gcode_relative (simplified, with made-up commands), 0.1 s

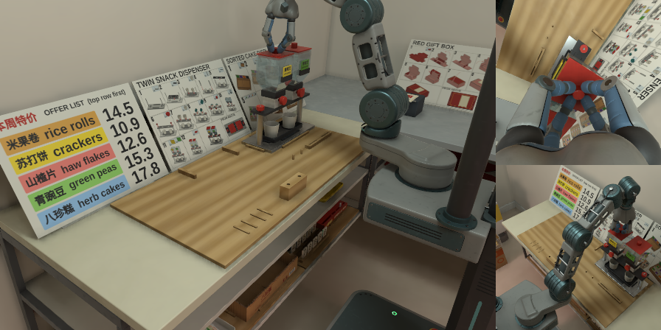R 609 -50 347, 11 7 -99, 98 -20 9, 20, tips 0 -19 156, 20 0 157, 0 20 157, -19 0 157. Base. Camera -143 1101 607, 53 -71 -45, -80 -61 2

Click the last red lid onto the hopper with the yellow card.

G91 G1 X0.0 Y0.0 Z0.0 A0.0 B0.0 C0.0 S35.2
M100 (thumb) 0.0 -2.9 -0.1
M100 (index) 1.8 0.0 -0.1
M100 (middle) 0.0 1.7 -0.1
M100 (ring) -2.8 0.0 -0.1
